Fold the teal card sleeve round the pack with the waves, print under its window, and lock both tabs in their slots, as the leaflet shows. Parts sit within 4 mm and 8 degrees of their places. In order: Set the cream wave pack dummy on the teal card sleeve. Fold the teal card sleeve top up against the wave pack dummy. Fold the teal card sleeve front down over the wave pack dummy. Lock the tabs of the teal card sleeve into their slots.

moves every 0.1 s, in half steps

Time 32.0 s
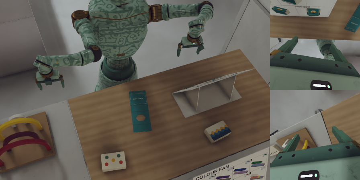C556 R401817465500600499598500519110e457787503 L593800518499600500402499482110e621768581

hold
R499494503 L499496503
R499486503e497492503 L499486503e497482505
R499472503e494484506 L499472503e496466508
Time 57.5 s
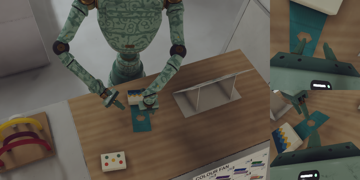C556 R502855452577550459453500412000e412784510 L535860449500600501599500514059e575779504

L504506492
L500498500498502501500
hold
hold
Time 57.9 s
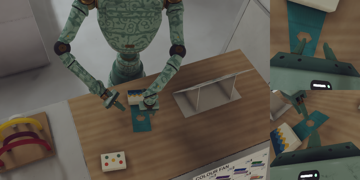C556 R502855452576550459452500412000e414785510 L535860449500600500599500511059e574779504

R509514482 L499516496499500498493
R518528465500502500500 L498530494499500498492
R522534457 L497532497
R521534460501502502500 L499524498
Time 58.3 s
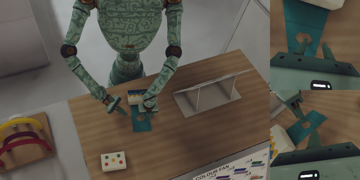C556 R506861444576550458452500412000e423785506 L535866448500600500599500511051e569782505

R517530469 L499518498
R512526479 L500514500
R505522488 L501508502
R501518496
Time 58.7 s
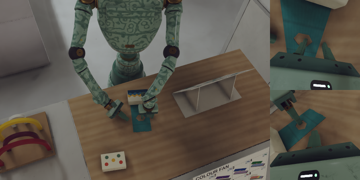C556 R508866440576550458452500412000e434787504 L535868447500600500599500511051e566783506

hold
R500510500
hold
hold
R500504500 L500502500
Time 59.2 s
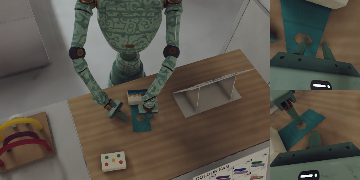C556 R508866440576549458451500413000e435788504 L535868447500600499599500511051e566783506

R500496500 L500500500
hold
R502496499 L502500499499500498487
hold
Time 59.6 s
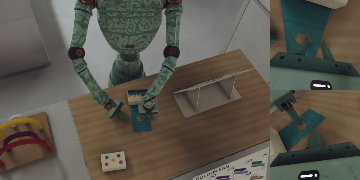C556 R508865440576550458451500413000e434787504 L535868447500600500599500511038e566783506

hold
hold
L501502502500500500497
hold
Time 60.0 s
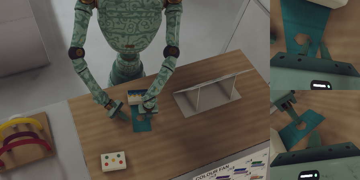C556 R508865440575550458451500413000e434787504 L535868447500600500599500511035e566783506

L501502502500500500497
hold
L501500502500500500494
hold
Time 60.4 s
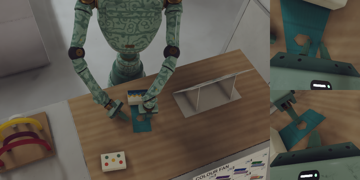C556 R508865440575550458451500413000e434787504 L535868447500600500599500511031e567783506

L500500500499500498492
L500496500493500498500
L500492500487500498500
L502486499480500498504e555484495
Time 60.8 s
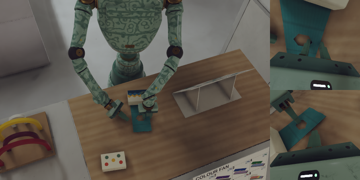C556 R508865440575550458451500413000e434787504 L535867447501600493599500511031e571783506

R503498501 L501480502474500498500
R513498496 L499478504470500497500
R526500490 L498478507469500495500
R531500486 L500480506473500496500
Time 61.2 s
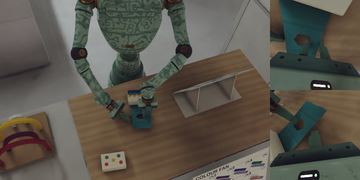C556 R512865439576550458451500413000e437787503 L535862448504596471599499512031e583779505

R529500486 L499488504483502499500
R518498492 L498498501496502499500
L499504498506500500511
hold
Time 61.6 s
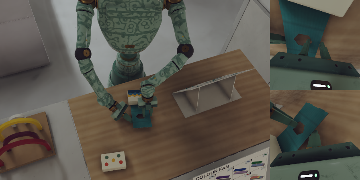C556 R515865437576550458451500413000e443787503 L535862448504595470599500512042e585778506

L500500500503500501500
hold
L501500502
L500508500502500499500
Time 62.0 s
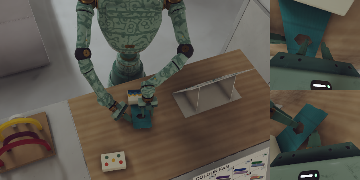C556 R515865437575550458451500413000e443787503 L535862448503595470599500511042e584778506

L501516497504500501496
L501512497504500501500
L500504500502500499494
hold
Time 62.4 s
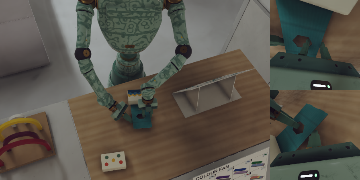C556 R515865437575550458451500413000e443787503 L535865447503596473599500512034e582780506

L501498502500500500497
L500498500
R495498504 L500498500498500501495
R464490518
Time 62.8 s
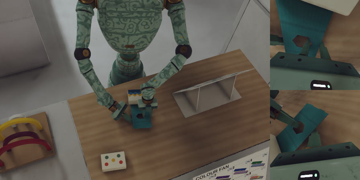C556 R514865438575550458451500413000e442787503 L535865447503596472599500512032e583780506

R433476539498498501512 L501496502496500499492
R425466566498490501500 L498494501
R435462590497480499540 L498494501496500499500
R450464613497474499540 L499496503494500500500
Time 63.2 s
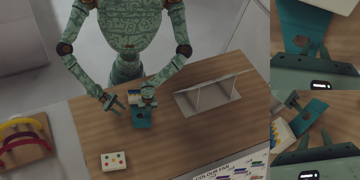C556 R499859453579550464459498409052e418782506 L535864447504595469599500512031e583779506

R467470626498472501540e410472535 L501496502494500500500
R482480634498472501540e425488541 L501496502496500499500
R495492628497476499529e446504541 L500494500496500499500
R521508592497484499500 L501496502496500499500
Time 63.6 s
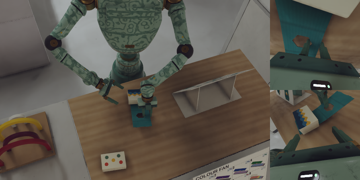C556 R496856479583550477475496403110e401779515 L535863448504594466599500512031e585779506

R546524546500490500500 L501496502496500499500
R570538507 L501498502496500499500
R574542481 L502496499494500500500
R548532478 L500496500
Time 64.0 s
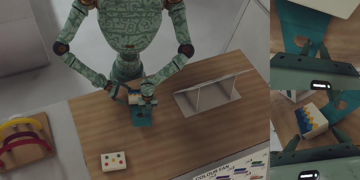C556 R510863480584550480479496402110e411787513 L535862448504593462599500512031e586779506

R516520484500500500500 L499494503493502498500
R499508492 L498482507477502495500
L499470511460500494500
R500502500 L497466516456500495500e525504511
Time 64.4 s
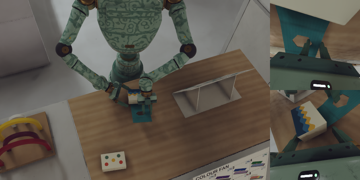C556 R510865478584550480479497402110e415788511 L535858449507583444599499512031e589779507

L495468518456502495500
L494470521456502495500
L495472525456502495504
L494472527456502495500
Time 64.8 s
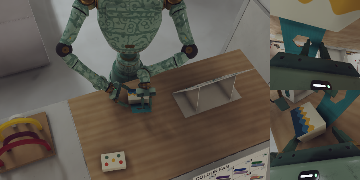C556 R510865478585550480479497402110e416788511 L535852453510561421599500512031e592784511

L494474527456502495500
L495476529456502493500
L493480532456502493500
L494482533456502493500
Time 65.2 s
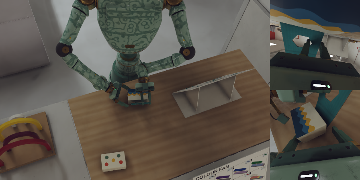C556 R510865478584550480479497402110e416788511 L534847459511532406599500511031e592793516

R500502500498498501500 L496484533458500495500e483542526
R504502501498490501500 L497490528467500496500e483532520
R508502499501482502500 L496494520476502497500
R512504498501472502500
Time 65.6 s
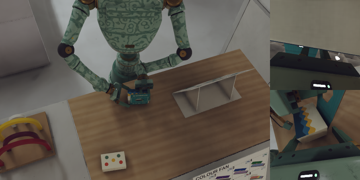C556 R512865478586550488488497401110e419785507 L533845464511511401599500511031e589800521

R516504499499466503500 L499500504496500499500
R513502500499468503500
R508502499499474503500
R504502501499484503500
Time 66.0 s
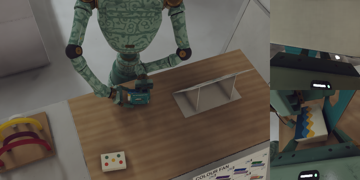C556 R515865478586550507509497400110e432779500 L533845464511510401599500511031e589800522

hold
hold
hold
hold
L501500502500500500520
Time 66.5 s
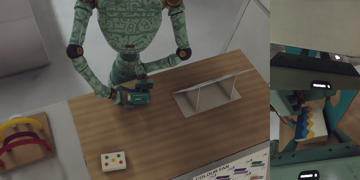C556 R515865478586550508511497401110e433779500 L533845464511510401599500511031e589800522

hold
hold
L500498500
R500502500498500501494 L500498506502500499500
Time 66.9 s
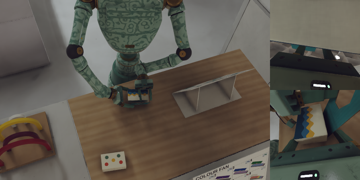C556 R515865478586550508510497401110e433779500 L533845464511510401599500511051e589801522

R500498500502500499500 L500490538511500501500
R500494500504500501490 L501482569524498503500
R501490502 L519472565542496507497
R500490506500500500494 L538464538556496511500e573456499
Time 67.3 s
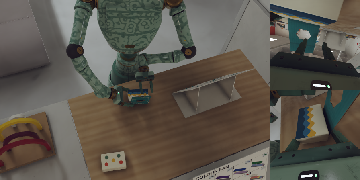C556 R515864478586550509510500401091e434778499 L536841476511533406599501512048e596800525

R500496506 L544460513562494516500e572438489
R499498504500500500496 L540462493561488518460e558436485
L529466474560482523460
R499498503500500500497 L520468458559476527482
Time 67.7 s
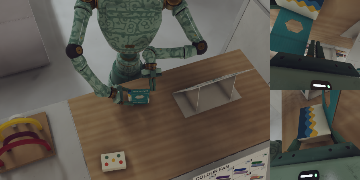C556 R515863479586550509510500401087e433777499 L543833473511572431597508523000e609787522

R500500500 L511472450552470530500
R500500500500500500494 L504474446546466531500
L494478447537458530500
R501500502500500500492 L486482450528452529500
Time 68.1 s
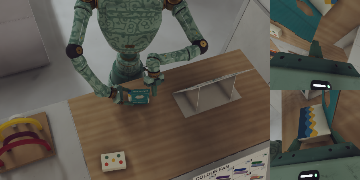C556 R515864479586550509510500401085e433777499 L543828462507591460583517553000e606779515

L478488452519446527500
L475492454512440525521
R500498500 L471494457510436524500
L467492464509438522526
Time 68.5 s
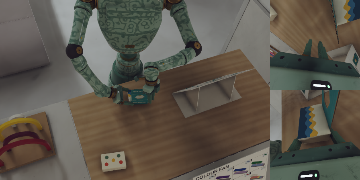C556 R515864479586550509510500401085e433777499 L538827453505596472553521582021e596777509

L462490474507438521500
L460490486504436520524
L458490495504436518500
L458490505503440516540
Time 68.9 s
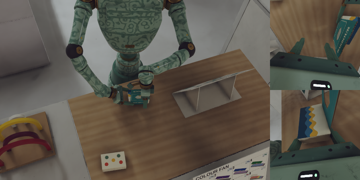C556 R515864479586550509510500401085e433777499 L528825449503598480501520598083e586775505

L472492524501462508540
L486494542501486502512
L494498552503498501500
L495504556504500501500
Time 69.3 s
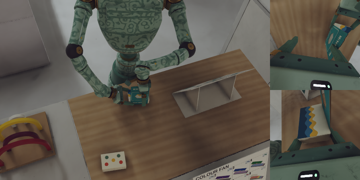C556 R515864479586550509510500401085e433777499 L525824458502598481488519598110e586774504

L492512555
L492520555
L492528555
L495536556
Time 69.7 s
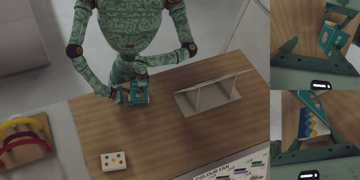C556 R515864479586550509510500401085e433777499 L524829470503598482489518598110e590776506

L494544552
L494550548
L496554541
L498554532
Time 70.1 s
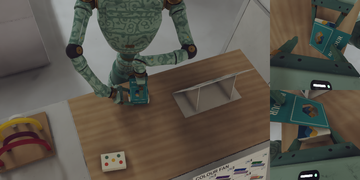C556 R515864479586550509510500401085e433777499 L523840479503598482488518598110e591783510

L497552524
L499544515
L499526509
hold
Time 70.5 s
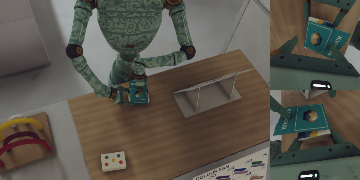C556 R515864479586550509510500401085e433777499 L522847482503598483488518598110e590788513

hold
hold
hold
hold
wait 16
